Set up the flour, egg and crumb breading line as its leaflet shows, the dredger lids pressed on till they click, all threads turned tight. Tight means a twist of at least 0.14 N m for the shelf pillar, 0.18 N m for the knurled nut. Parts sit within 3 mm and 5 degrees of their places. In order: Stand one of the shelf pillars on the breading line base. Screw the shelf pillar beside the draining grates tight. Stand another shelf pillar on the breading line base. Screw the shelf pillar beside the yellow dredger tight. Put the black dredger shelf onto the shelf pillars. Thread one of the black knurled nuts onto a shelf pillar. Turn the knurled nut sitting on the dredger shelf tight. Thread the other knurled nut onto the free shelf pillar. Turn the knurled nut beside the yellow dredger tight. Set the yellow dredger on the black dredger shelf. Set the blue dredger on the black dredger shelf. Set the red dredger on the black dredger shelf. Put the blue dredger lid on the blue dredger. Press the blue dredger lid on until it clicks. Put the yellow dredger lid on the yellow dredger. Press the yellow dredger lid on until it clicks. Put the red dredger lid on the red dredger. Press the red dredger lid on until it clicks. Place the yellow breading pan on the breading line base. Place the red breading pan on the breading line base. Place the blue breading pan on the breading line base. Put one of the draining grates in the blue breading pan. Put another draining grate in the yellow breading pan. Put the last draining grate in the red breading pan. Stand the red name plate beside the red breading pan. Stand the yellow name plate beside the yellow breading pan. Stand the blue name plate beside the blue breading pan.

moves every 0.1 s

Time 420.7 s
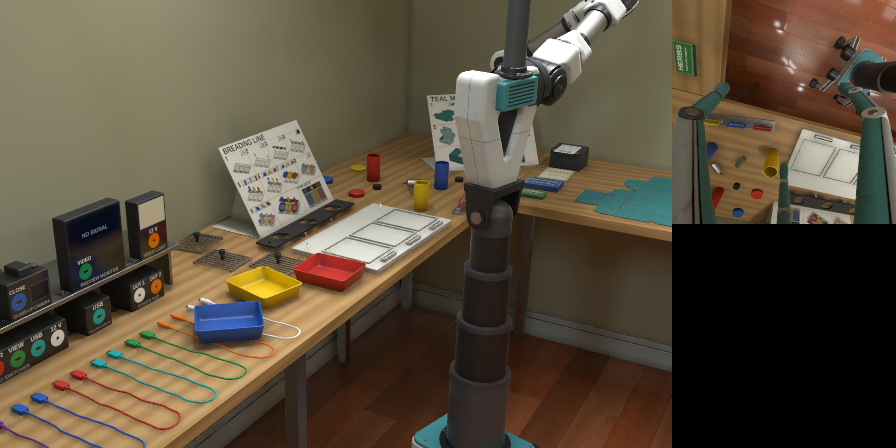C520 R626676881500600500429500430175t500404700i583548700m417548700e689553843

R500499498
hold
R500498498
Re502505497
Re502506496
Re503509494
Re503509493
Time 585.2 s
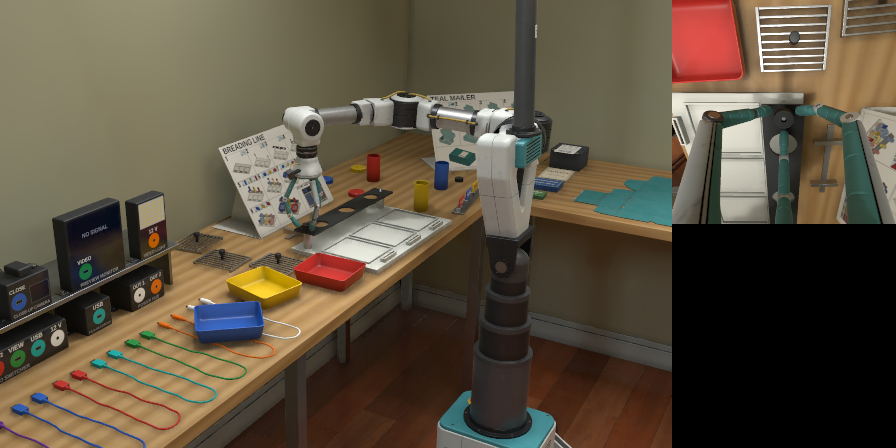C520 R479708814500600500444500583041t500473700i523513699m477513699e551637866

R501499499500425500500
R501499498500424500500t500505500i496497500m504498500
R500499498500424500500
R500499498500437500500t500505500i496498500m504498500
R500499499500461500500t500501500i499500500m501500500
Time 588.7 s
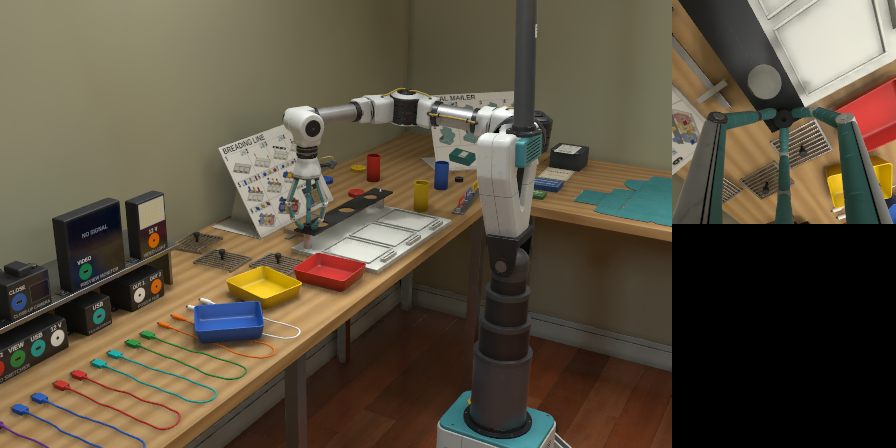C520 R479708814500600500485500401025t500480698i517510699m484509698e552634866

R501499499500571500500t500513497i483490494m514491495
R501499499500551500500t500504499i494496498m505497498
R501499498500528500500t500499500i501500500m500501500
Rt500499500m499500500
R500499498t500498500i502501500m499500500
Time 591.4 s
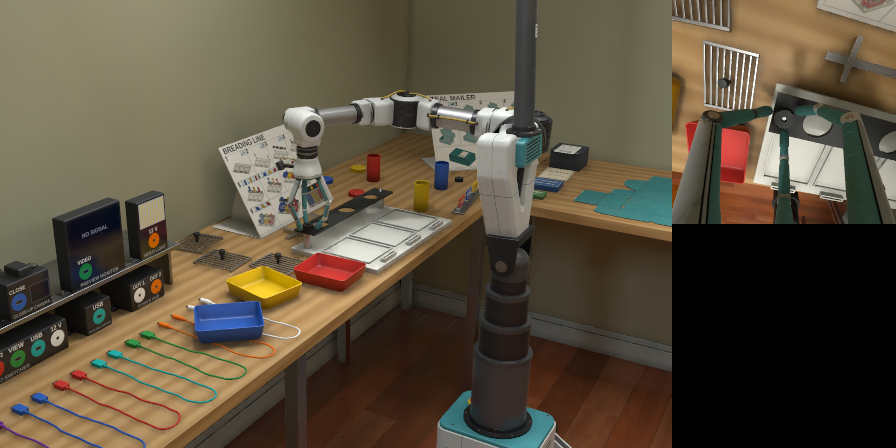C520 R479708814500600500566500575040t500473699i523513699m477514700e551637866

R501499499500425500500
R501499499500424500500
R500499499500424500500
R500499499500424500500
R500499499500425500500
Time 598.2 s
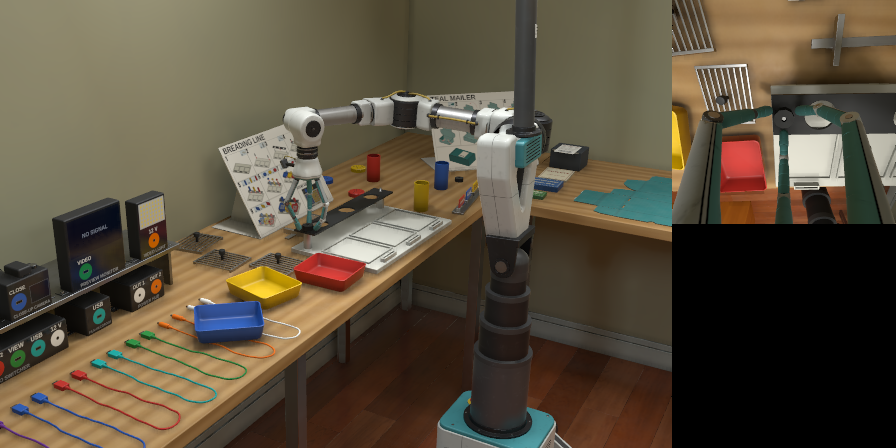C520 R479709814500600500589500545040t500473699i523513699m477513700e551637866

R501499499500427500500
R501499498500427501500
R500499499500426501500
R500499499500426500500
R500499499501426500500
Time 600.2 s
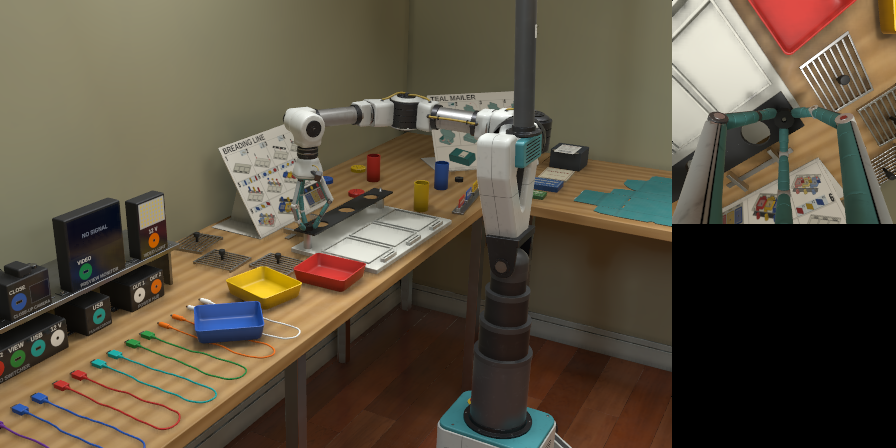C520 R479709814499600500401499512026t500481699i516509699m483510699e552638866

R500499498499574500500i482490493m520487492
R500499498500576500500t500515495i479488492m523485491
R500499498500577500500t500518494i476487490m525484489
R500499499500577500500t500513496i482490493m520487492
R500499499500577500500e501496500
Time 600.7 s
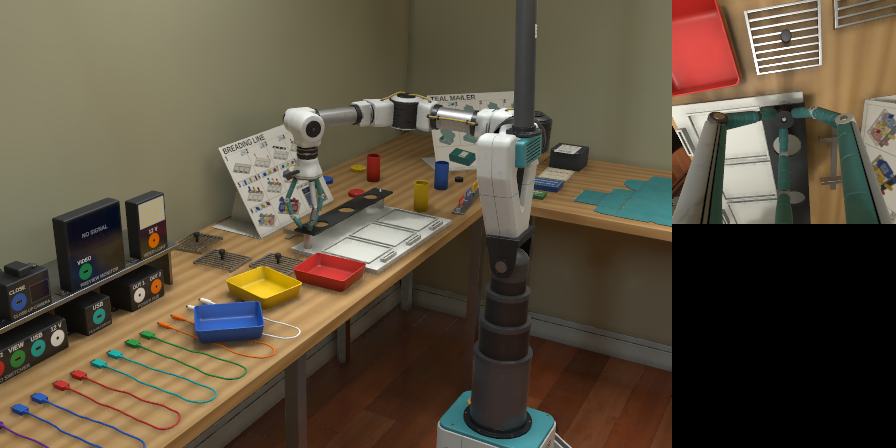C520 R479709814500600500464500593026t500481698i516510699m483509699e551638866

R500499499500577500500m520486492
R500499499500577500500i481490493
R500499499500577500500
R501499499500577500500
R501499499500577500500
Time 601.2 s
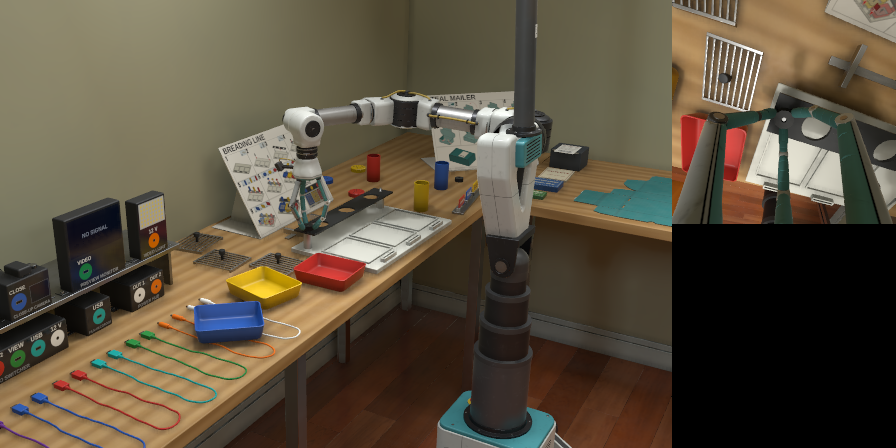C520 R479709814500600500575500566026t500481698i516510699m483509699e551636866

R501499499500574501500
R501499499500560501500
R501499499500544500500
R501499499500531500500
R501499499500526500500t500514495i480491493m519485492
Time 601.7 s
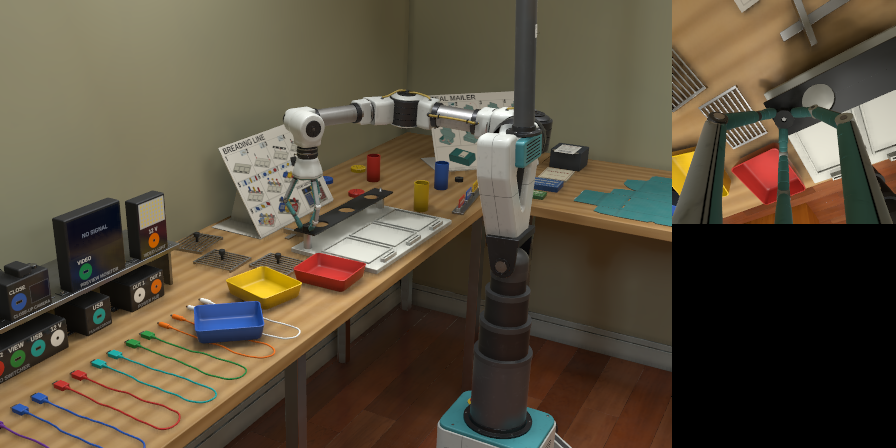C520 R479709814500600500600500498026t500481698i517509699m483509699e552636866

R501499499500525500500t500515495i479491492m520484491
R501499499500525500500t500518494i475490491m523483490
R501499499500525500500t500521492i471488488m528481487
R501499499500525500500t500523492i469487487m530481486
R501499500500525500500t500522492m529481486
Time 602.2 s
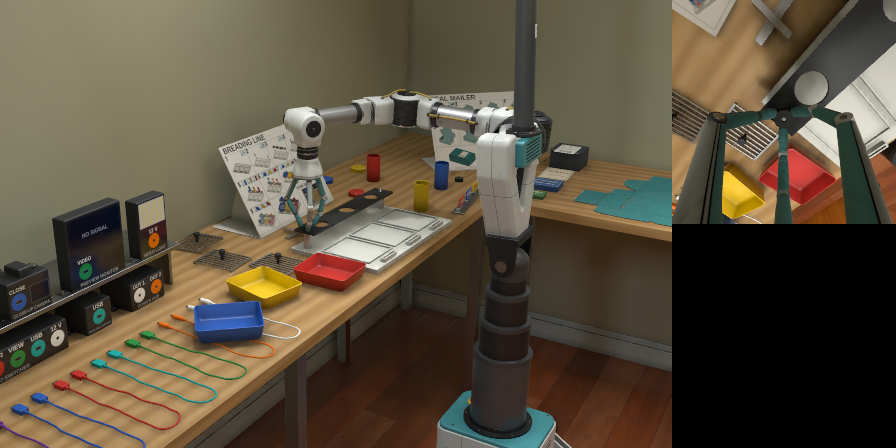C520 R479709814500600500593500463025t500481698i517508699m484508699e552636866

R501499500500524500500m528480486
R501499500501519500500
R501499500501514500500i467490486m527478486
R501498500501511500500
R502498500500509500500i465491486
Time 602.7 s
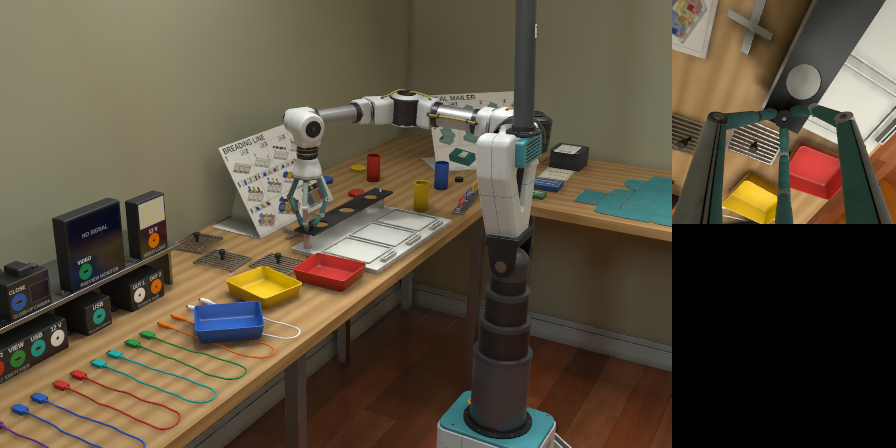C520 R479709814500600500582500443025t500481698i518507699m484509699e552635866

R502498500500509500500
R502499500500509500500t500522492i465492486m526476486
R502499500500509500500
R502499500500509500500
R502498500500509500500i464493486m526475486
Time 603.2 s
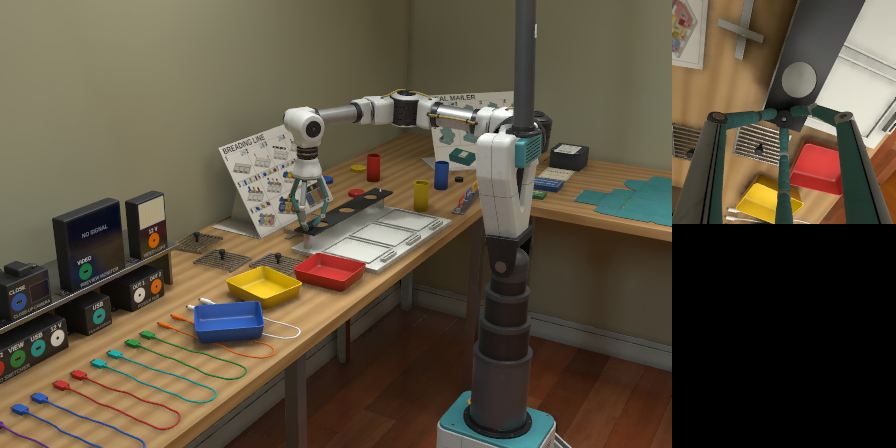C520 R479709814500600500575500433025t500481698i518507699m484509699e552635867

R501499499500498500500
Ri464495486m525474486
hold
hold
hold
Rt500511496i482495494m513487494
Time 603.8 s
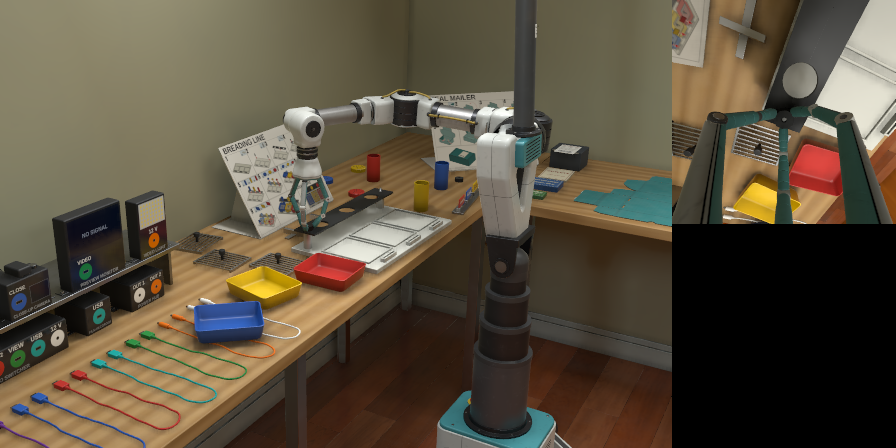C520 R479709814500600500576500435026t500480698i518507699m483509699e552635866

Rt500500501i500500501m501500500
Rt500499500i501501500m499500500
Rt500499500i501502500m499500500
Rt500499499i501502499m499500499
Rt500498500i502502500m498501500
Rt500497500m497501500
Rt500498500m498501500
Rt500499500i502502500m497502500
Rt500499501i502503500
Rt500498501
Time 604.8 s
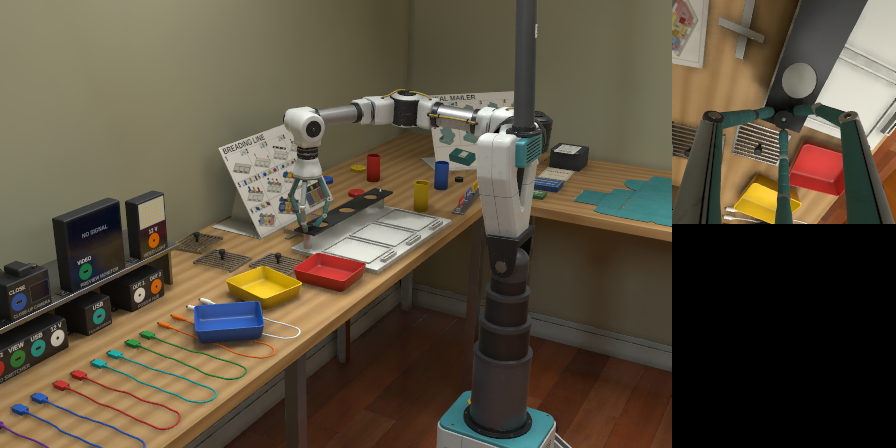C520 R479709814500600500576500435036t500476698i522511699m478512699e552635866

hold
hold
R501484499
R503470502500499500500
R515462517500497500500
R528466534500495500500t500496500i503502500m498502500
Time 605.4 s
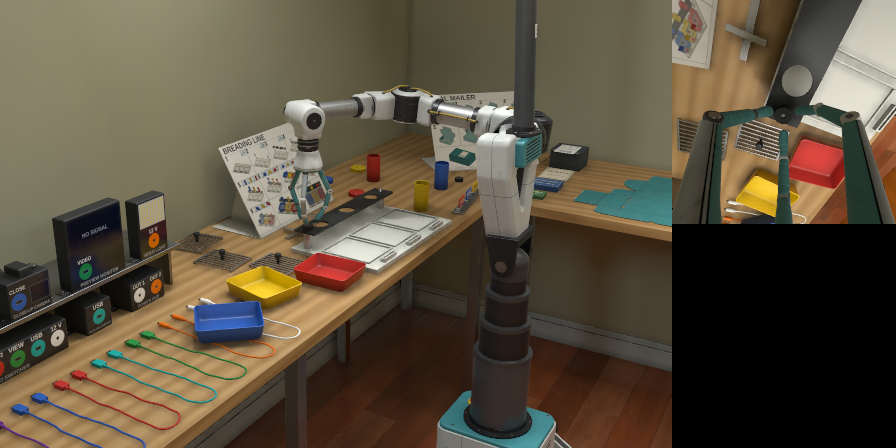C520 R480702815500600500576500436039t500474699i523513699m477513699e553632868

R541478551500493500500
R548489561500492500500
R553497565501492500500
R554500566501491499500
R554500566500491499500
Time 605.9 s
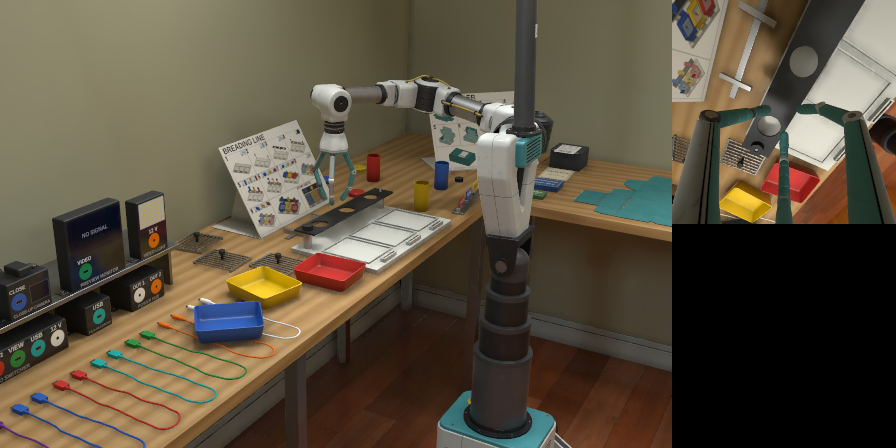C520 R499697840499600500583501444046t500470699i526514699m475515699e573630892

R553500566500491499500
R552500566500491499500
R553500566501491499500
R553500565501491499500e569504530
R553500565501491499500e570503525
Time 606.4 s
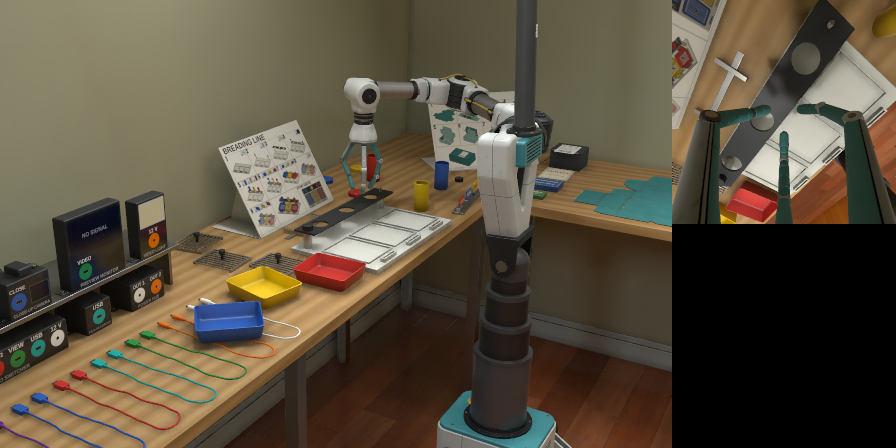C520 R521697869499600500590501456046t500470699i526514699m475515699e601632909

R553500566500491499500
R553500566500491499500
R553500566500492499500
R553500566501492500500
R552499566501491500500
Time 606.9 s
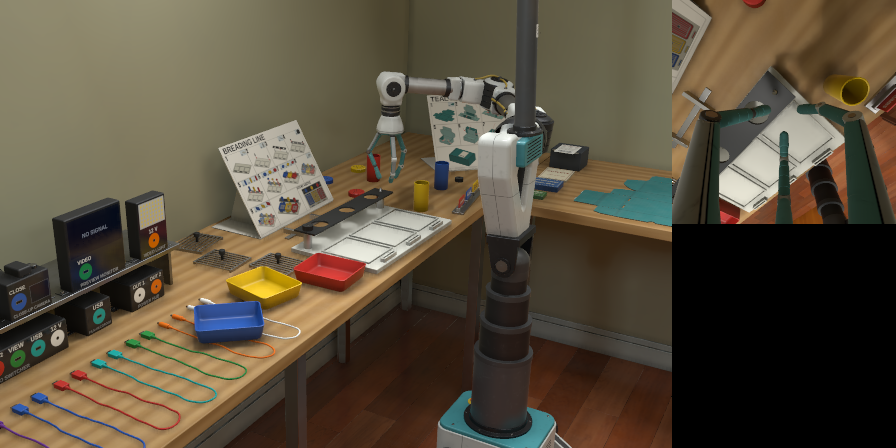C520 R543698897499600499595500467046t500470699i526514699m475515699e630635916

R552500566501491500500
R553500566501491499500e556504496
R553500566501491499500e551503494
R553499566501491499500
R553500566501491500500
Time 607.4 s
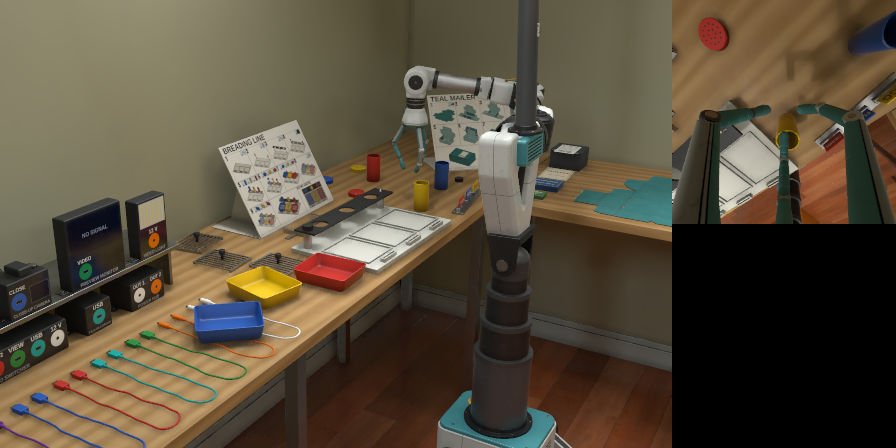C520 R563698923499600500598501479046t500470699i526514699m475515699e653637914

R553500566500491500500
R553500566501491500500
R553499566501491500500
R553499566501491499500
R553499566501491499500
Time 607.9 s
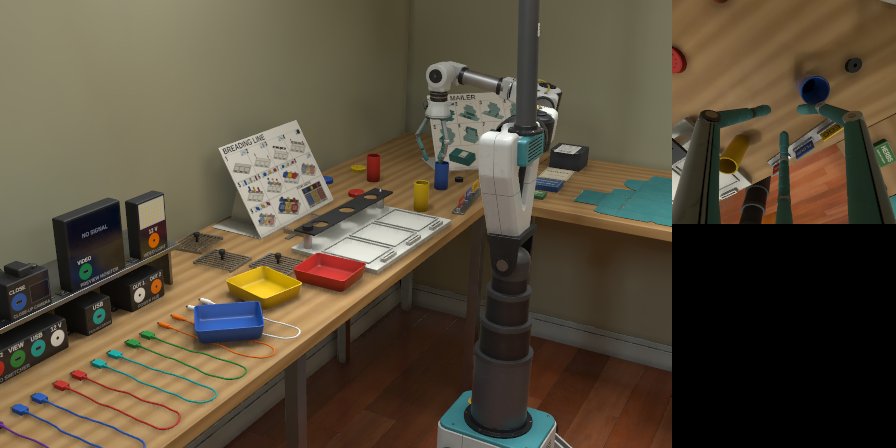C520 R585699952499600500600501492046t500470699i526514699m475515699e665638912

R553500566501491499500
R552505564501491500500
R550512561501492500500
R541529550501493500500
R529543536502495500500
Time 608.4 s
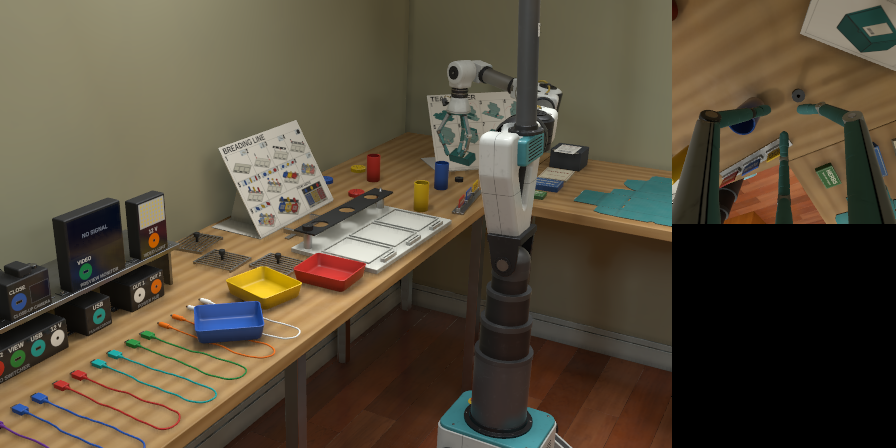C520 R608703981499600499600501505046t500470699i526514699m475515699e664639912

R517547520
R508539508
R503523501
hold
hold
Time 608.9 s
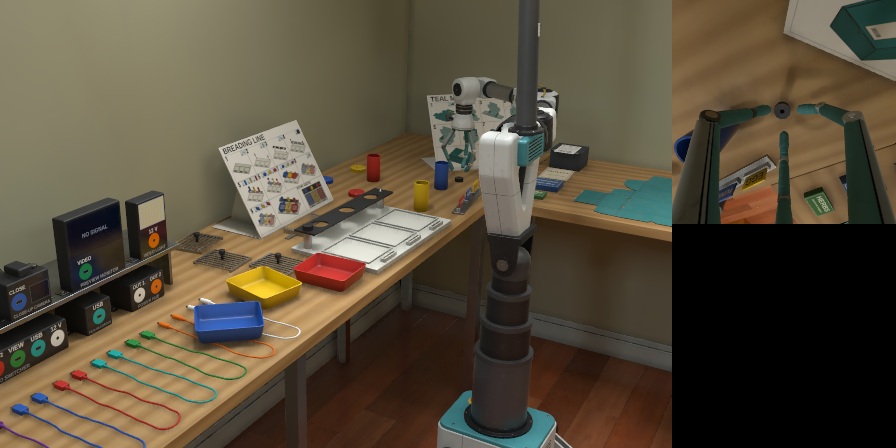C520 R612718987500600500600500507046t500470699i526514699m475515699e664642912

hold
hold
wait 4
R499510497
R498520497
R498527497500499499500
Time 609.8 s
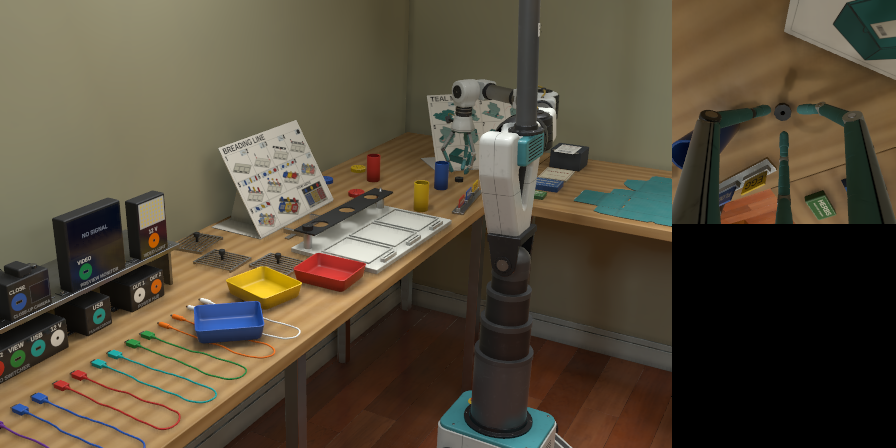C520 R612721987500600501600500507046t500470699i526514699m475515699e664643912

R499524498
R500516498
R500507498500500500500
hold
Rt500502500i498499500m502499500
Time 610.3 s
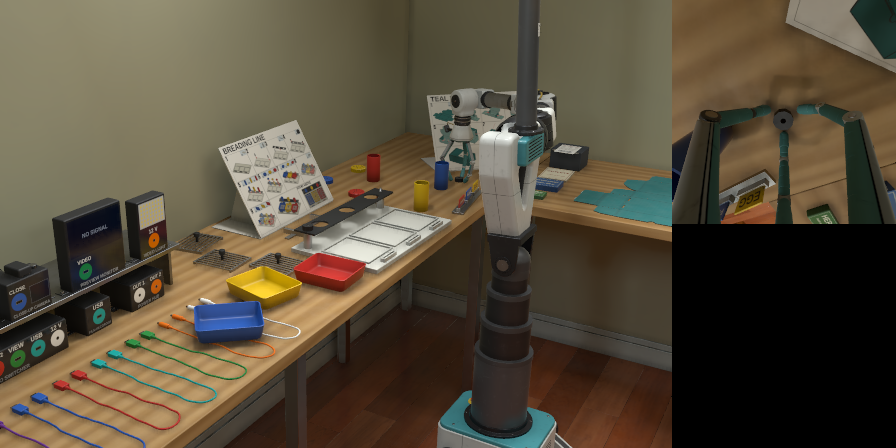C520 R612728987500600500600500508046t500470699i526514699m475515699e662645912

Rt500508500i493497500m504498500
Rt500510500i491495500
Rt500504500i496498500m504498500
Rt500503500i497498500m504497500
hold
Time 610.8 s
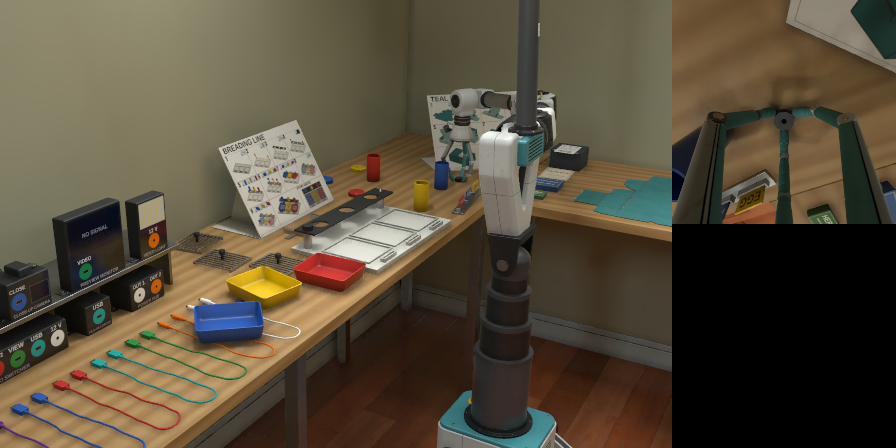C520 R611728987500600500600500508031t500479699i519511699m480512699e662645912

Rt500504499i494497498m505497498
Rt500514495i482490493m517490493
Rt500522492i472484488m528484488
Rt500520493i474485490m525486490
Rt500518494
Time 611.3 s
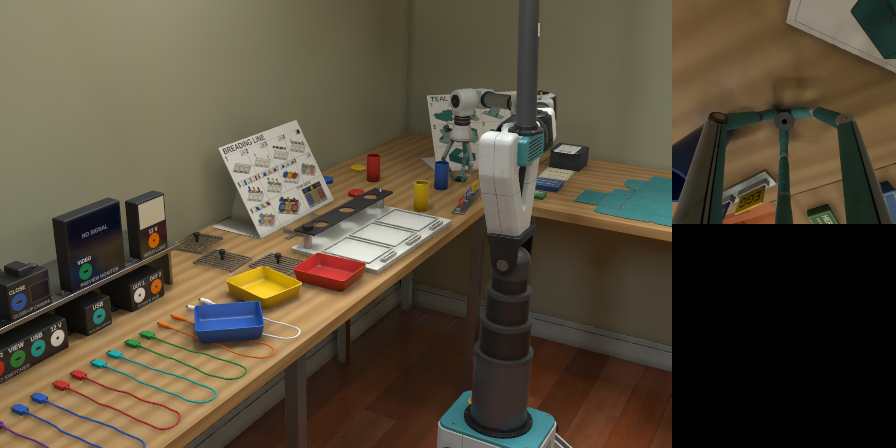C520 R611728987500600500600500508025t500483698i516509698m482510698e662645912

Rt500517494i475486490
Ri476486490
Rt500516495i477487490m523487491
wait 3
R500498497
hold
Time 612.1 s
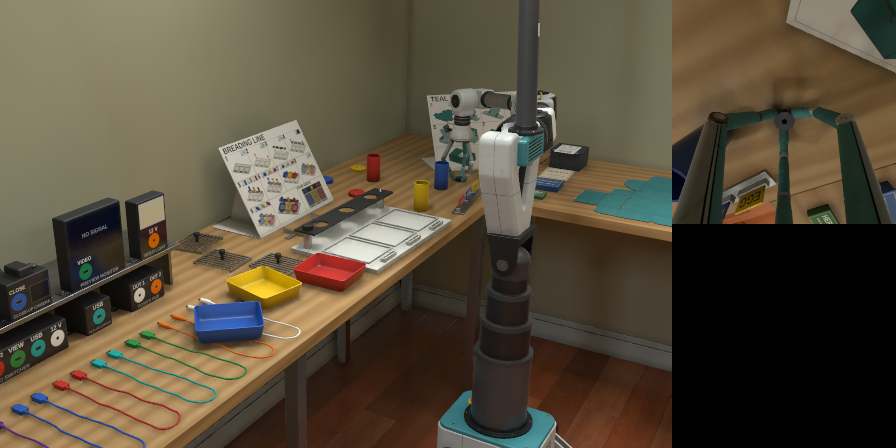C520 R611728987500600500600500508025t500482698i516509699m482510698e662645912

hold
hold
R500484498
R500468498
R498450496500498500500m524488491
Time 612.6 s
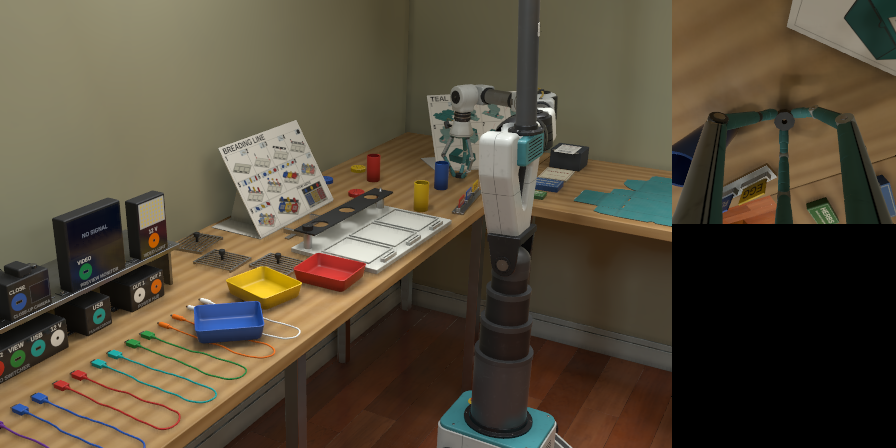C520 R611724987500600500600500508025t500482698i516509699m482510698e663644912

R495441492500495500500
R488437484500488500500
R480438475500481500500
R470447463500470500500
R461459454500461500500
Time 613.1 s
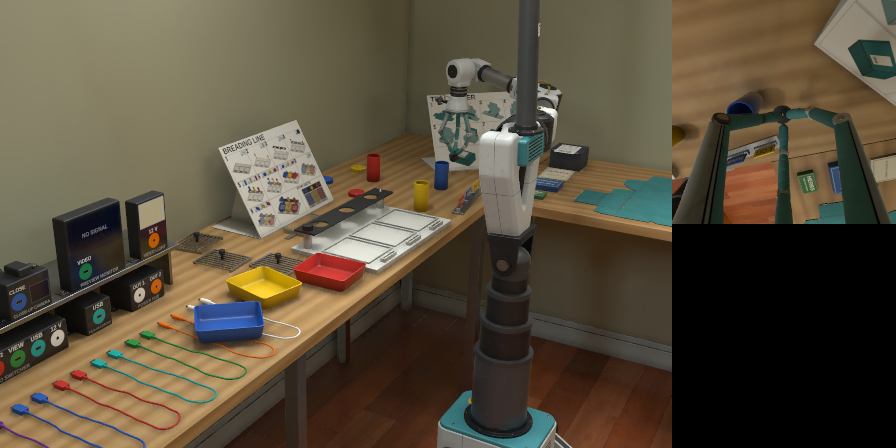C520 R604698978500600501594500533000t500493695i505501694m496503694e664639912

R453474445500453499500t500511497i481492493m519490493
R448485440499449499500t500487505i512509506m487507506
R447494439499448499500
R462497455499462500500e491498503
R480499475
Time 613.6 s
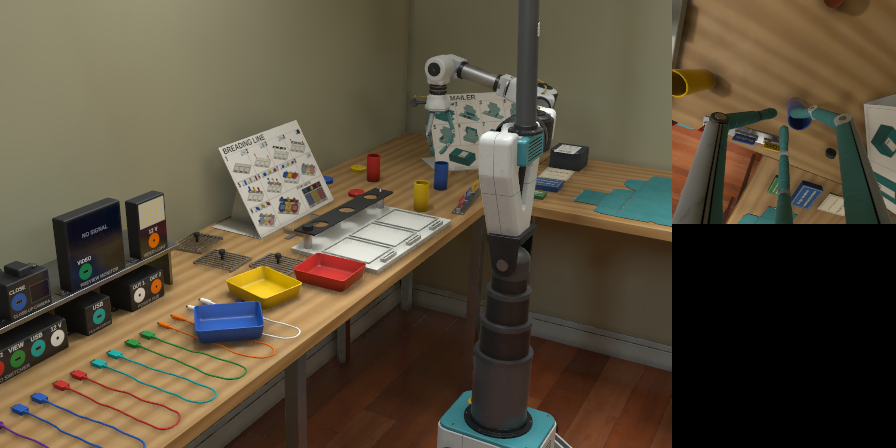C520 R584694956501600501554499584025t500481699i516510699m484509700e661639913

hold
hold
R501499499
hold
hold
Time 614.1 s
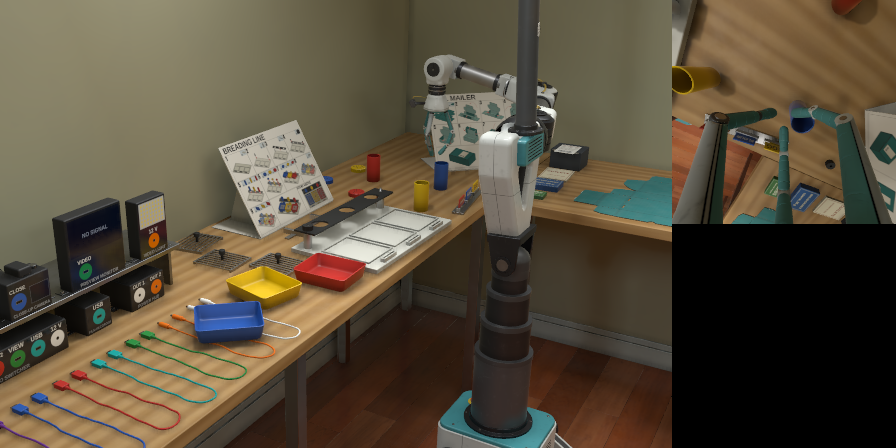C520 R584694955500600500552500585026t500481700i516510700m483510700e661638913

hold
hold
R511502505500502500500t500496500i504502500m497502500
R524506514500504500500t500491500i508504500m492505500
R542511525500507500500t500491500i508504500m492505500
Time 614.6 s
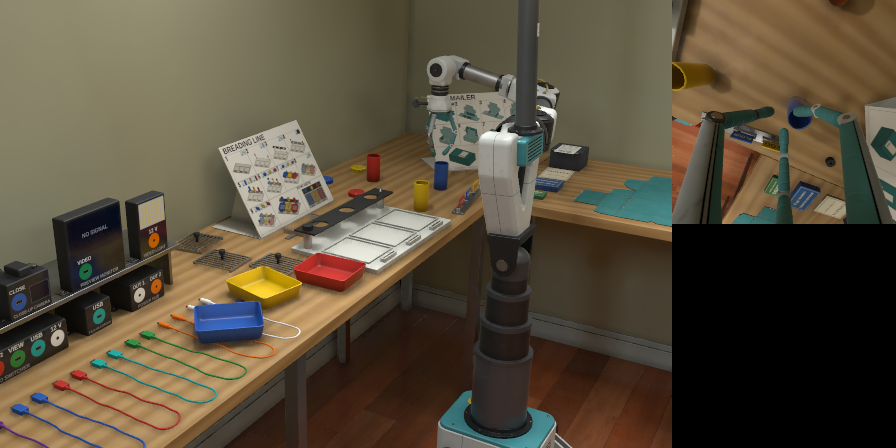C520 R587695957500600500554500584034t500476700i520512700m480512700e663638912

R554514532500510500500
R562516537501512500500
R566517539501512500500
R567518540501512500500
R568518541500512500500
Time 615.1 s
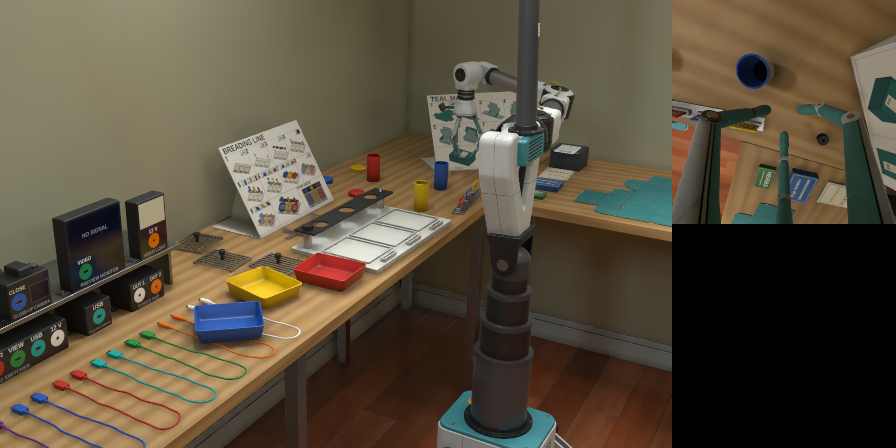C520 R614703975500600500567500574046t500471700i525514700m475515700e673640908

R568518541500513500500
R567518541500513500500
R563519538501512500500
R556521533501510500500
R540524523501507499500
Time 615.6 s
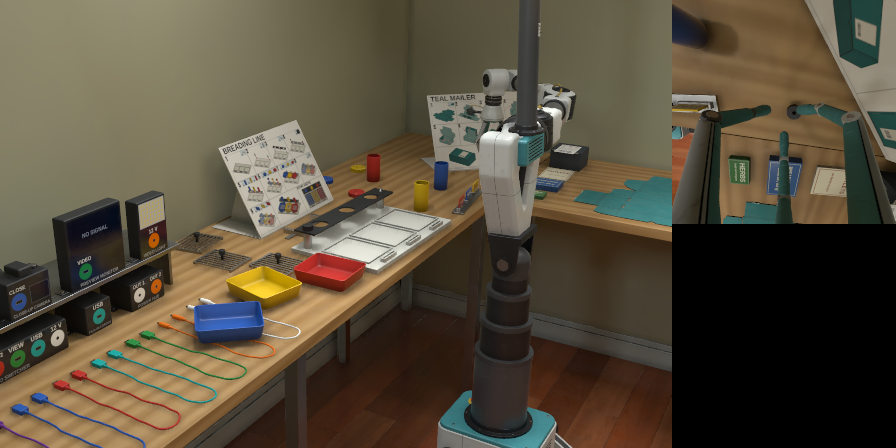C520 R640712992499600499579501561046t500471700i525514700m475515700e675641908

R524525512501504499500
R509518504
hold
hold
hold
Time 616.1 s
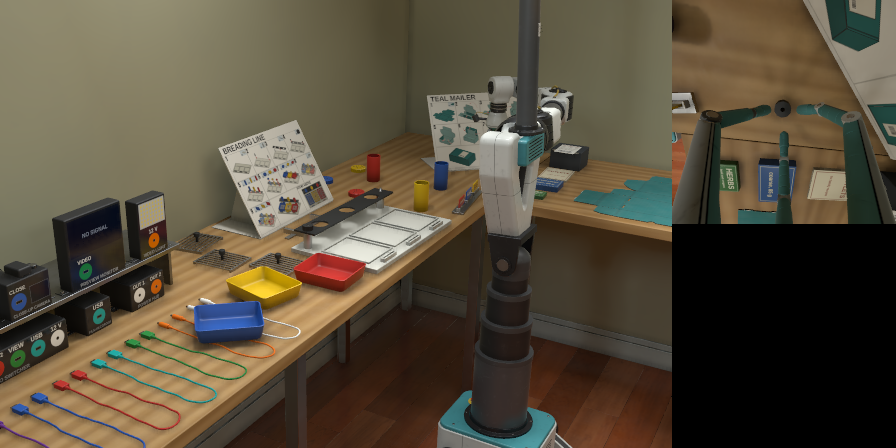C520 R644718994500600500581500559046t500471700i525514700m475515700e674642908

hold
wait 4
R499510497
R498521497
R497527497
R498525498
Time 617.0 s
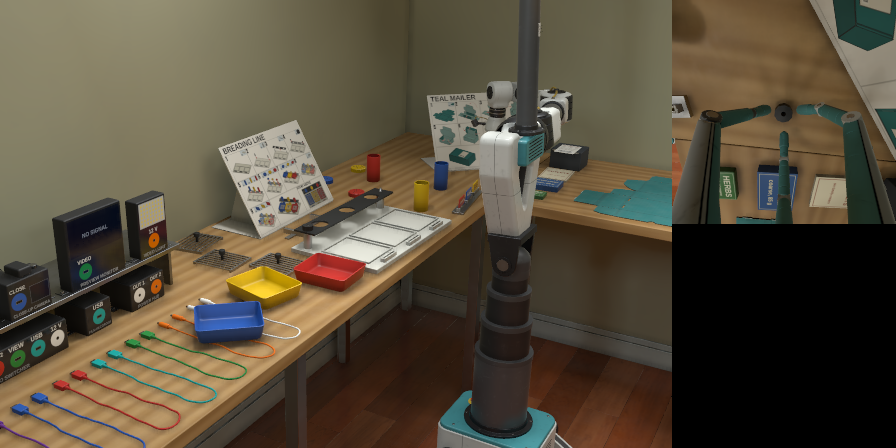C520 R644723994500600500581500559046t500471700i525514700m475515700e673643908

R499516498
hold
hold
Rt500503500i497498500m503498500
Rt500505500i495497500m505497500
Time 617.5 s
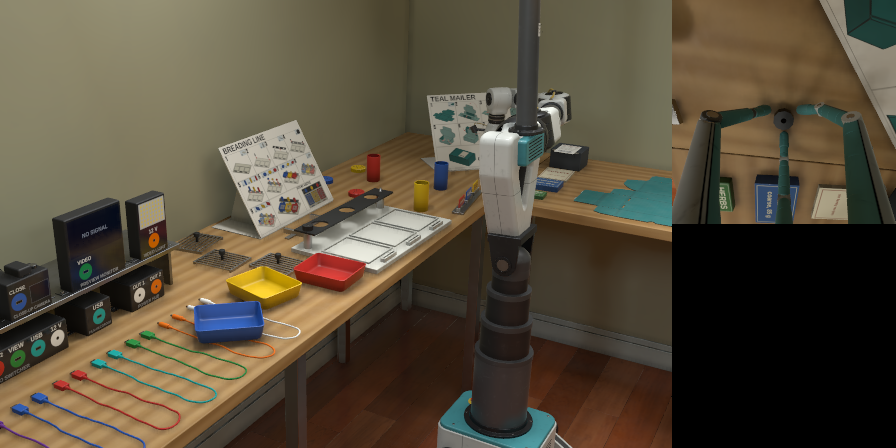C520 R643728994500600500581500559045t500471700i525514700m475515700e673644909

Rt500505500
Rt500505500i495497500m505497500
Rt500505500i496498500m504497500
Rt500505499i494497498m506496498
Rt500512496i485491494m516491494
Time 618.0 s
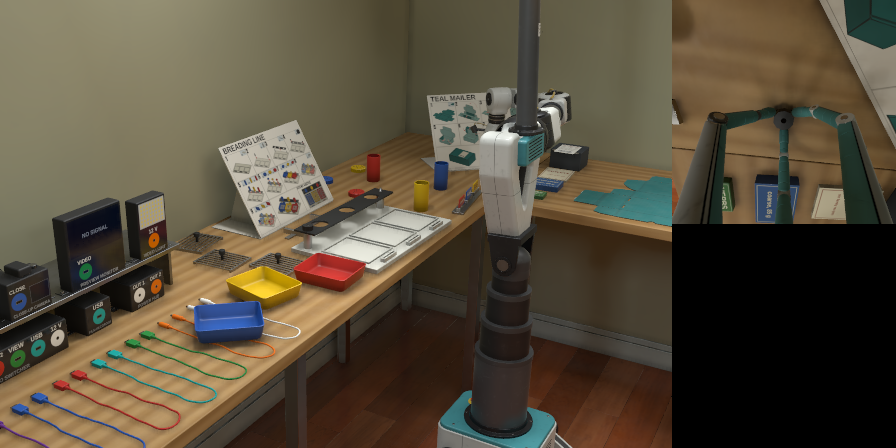C520 R643728994500600500581500559029t500479700i518510700m482510700e673644909

Rt500516494i479488491m521488491
Rt500514495i481489493m519489493
Ri481489493m520489493
Rt500514496i479488492m522488492
Rt500515495i478487491m523487491
hold
